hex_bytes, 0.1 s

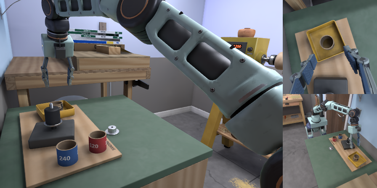R -324 169 710, -21 92 34, 84 -1 54, 70. Base. Camera 347, 1 28 96, 100 -5 0

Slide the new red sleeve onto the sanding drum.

7058367A37FF7BD8007ED800800800
